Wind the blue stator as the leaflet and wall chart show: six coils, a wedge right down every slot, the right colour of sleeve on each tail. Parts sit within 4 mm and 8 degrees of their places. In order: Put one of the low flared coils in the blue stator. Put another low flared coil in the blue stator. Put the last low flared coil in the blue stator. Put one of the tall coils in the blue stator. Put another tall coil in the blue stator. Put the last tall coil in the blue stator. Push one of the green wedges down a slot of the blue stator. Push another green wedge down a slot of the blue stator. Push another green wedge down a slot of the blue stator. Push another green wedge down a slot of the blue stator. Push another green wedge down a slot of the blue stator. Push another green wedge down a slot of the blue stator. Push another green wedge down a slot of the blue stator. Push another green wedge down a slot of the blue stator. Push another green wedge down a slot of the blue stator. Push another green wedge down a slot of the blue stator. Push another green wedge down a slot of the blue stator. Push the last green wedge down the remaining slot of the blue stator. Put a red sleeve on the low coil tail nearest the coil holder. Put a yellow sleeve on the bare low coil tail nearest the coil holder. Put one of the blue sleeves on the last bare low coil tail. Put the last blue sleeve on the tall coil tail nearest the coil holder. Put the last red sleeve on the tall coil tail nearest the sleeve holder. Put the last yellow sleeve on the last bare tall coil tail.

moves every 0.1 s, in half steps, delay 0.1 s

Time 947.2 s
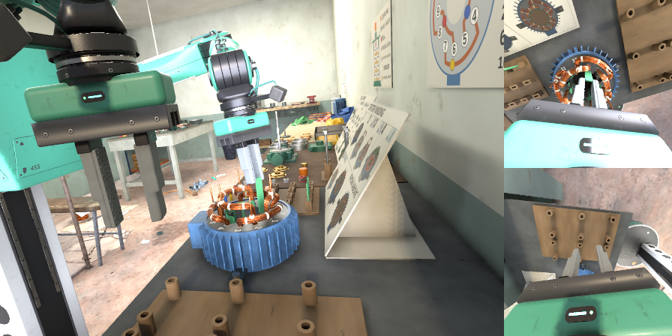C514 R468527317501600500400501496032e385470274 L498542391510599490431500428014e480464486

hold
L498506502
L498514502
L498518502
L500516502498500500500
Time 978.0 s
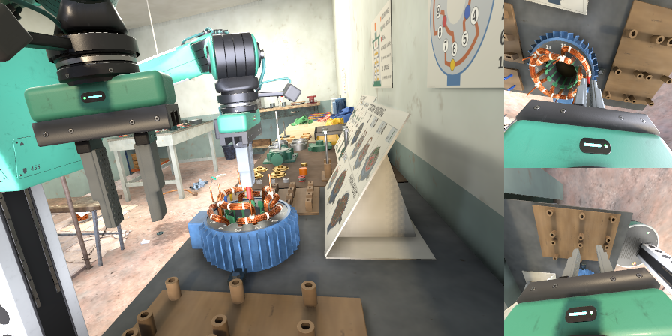C514 R468527317501600500400501496032e385470274 L494539377499600503475502403007e478467467

L498498502
hold
L498502502
L497514503
L497528505
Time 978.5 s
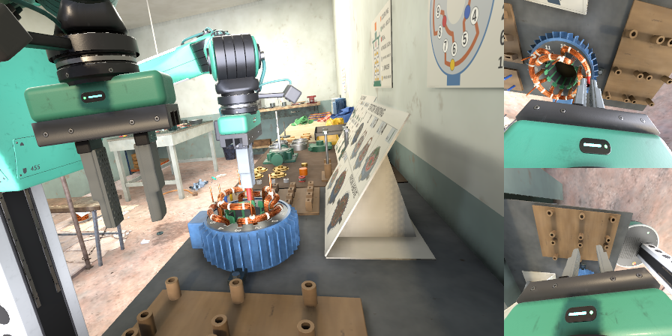C514 R468527317501600500400501496032e385470274 L494540377499600503475502403007e478467466

L497538505500500498500
L497536505
L497520503
hold
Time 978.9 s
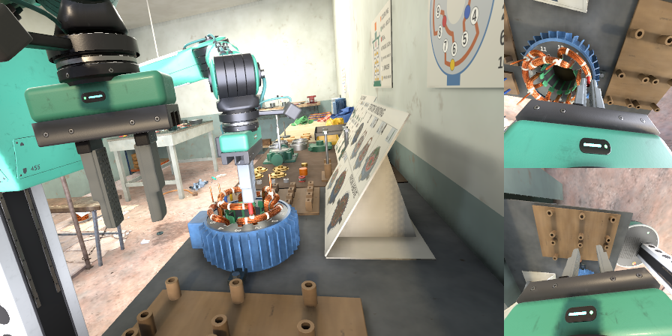C514 R468527317501600500400501496032e385470274 L494547378499600503475503403007e478471466

hold
hold
L498498502500500500514
hold
hold
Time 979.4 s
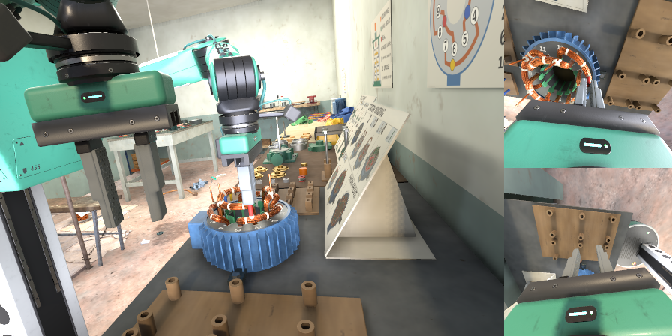C514 R468527317501600500400501496032e385470274 L494547378499600503475503403018e478471466

L499498504
L499496504
L500488502
L500464502
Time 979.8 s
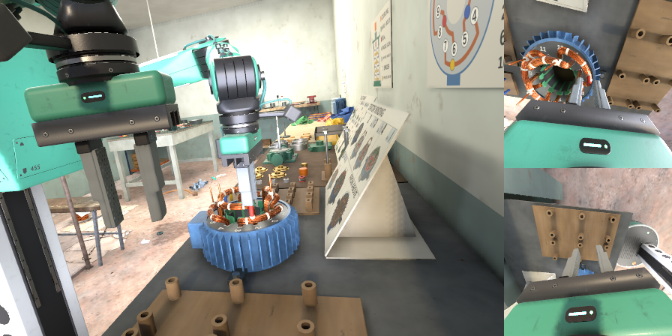C514 R468527317501600500400501496032e385470274 L494547378499600503475503403021e478471466

L500432502e494462499
L494422517
L488436545
L483466578
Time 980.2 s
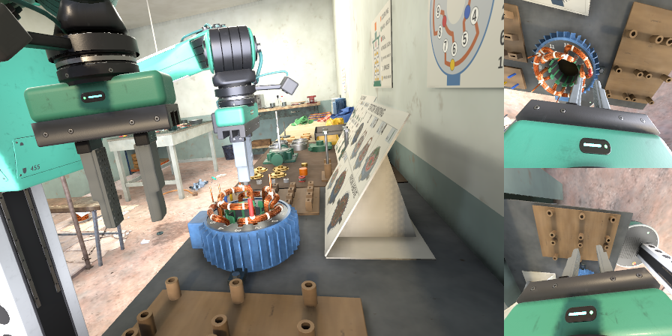C514 R468527317501600500400501496032e385470274 L494535380500600503475503403021e478464468

L482492602498500500500
L477510614e505492608
L474516617e499492608
L473514613
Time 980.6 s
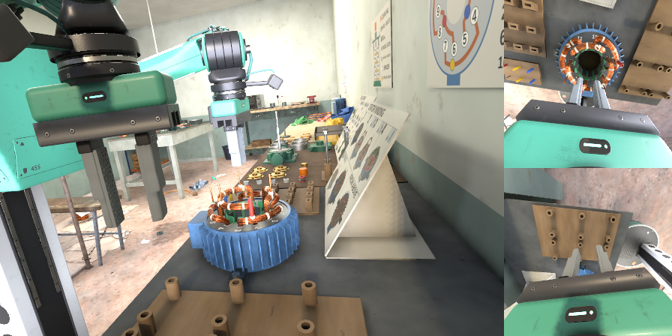C514 R468527317501600500400501496032e385470274 L490534401500600502475502403021e479460488

L473516613500500502500
L475516615
L477516616500500500500e476508607
L476514618500500500500e468504608
